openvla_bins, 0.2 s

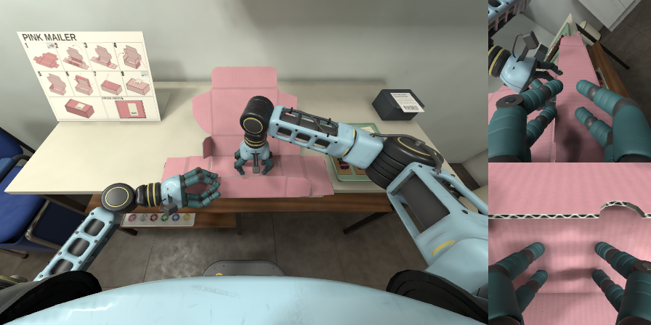R 30 15 596, 0 55 83, -100 1 -1, 55, tips 19 -35 131, 19 36 131, -19 35 131, -19 -35 131. L -85 68 505, 93 -8 35, -4 94 35, 14, tips 18 15 131, 19 -15 131, -19 -23 133, -19 14 131. Base. Head 0 56. Camera 1281, 0 -56 -83

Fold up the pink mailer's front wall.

128 128 128 128 128 128 119 128 128 128 128 128 128 128 128 128 128 128 128 128 122 134 98 128 123 30 128 128 128 128 128 128 128 131 127 128 128 128 128 128 128 128 128
